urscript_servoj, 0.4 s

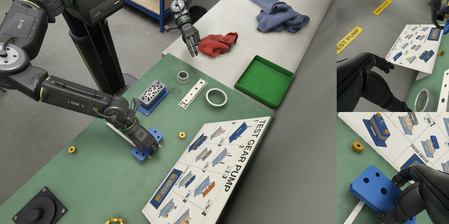R joints 92 56 -113 86 65 -38 46, 617 -336 51, 0 0 -100, 100 0 0, 53, tips 13 7 105, 20 72 105, 5 72 105, -8 34 48, -18 34 44. L joints 102 49 -124 125 -19 -42 94, 540 70 165, 67 -20 -72, -47 64 -61, 80, tips 13 7 104, 20 -85 106, 5 -86 105, -9 -34 55, -19 -34 49. Torso joints 728. Base. Camera 779 -466 690, -25 40 -88, 80 59 4
servoj([1.6097, 0.9827, -1.9766, 1.4933, 1.1372, -0.6710, 0.8035]) # right
rq_move(89) # right
set_thumb([0.013, 0.007, 0.105]) # right
set_index([0.020, 0.072, 0.105]) # right
set_middle([0.005, 0.072, 0.105]) # right
set_ring([-0.008, 0.034, 0.048]) # right
set_little([-0.018, 0.034, 0.044]) # right
servoj([1.7718, 0.8476, -2.1641, 2.1822, -0.3292, -0.7373, 1.6470]) # left
rq_move(3) # left
set_thumb([0.013, 0.007, 0.104]) # left
set_index([0.020, -0.085, 0.106]) # left
set_middle([0.005, -0.086, 0.105]) # left
set_ring([-0.009, -0.034, 0.055]) # left
set_little([-0.019, -0.034, 0.049]) # left
set_torso([0.728])
set_base([0.000, 0.000, 0.0000])

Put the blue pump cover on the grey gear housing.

servoj([1.6180, 0.9886, -1.9737, 1.5034, 1.1405, -0.6814, 0.8013]) # right
rq_move(136) # right
set_thumb([0.014, 0.030, 0.102]) # right
set_index([0.019, 0.060, 0.104]) # right
set_middle([0.005, 0.060, 0.103]) # right
set_ring([-0.009, 0.035, 0.047]) # right
set_little([-0.018, 0.035, 0.042]) # right
servoj([1.7711, 0.8491, -2.1644, 2.1841, -0.3309, -0.7384, 1.6469]) # left
rq_move(4) # left
set_index([0.020, -0.084, 0.106]) # left
set_little([-0.018, -0.034, 0.049]) # left
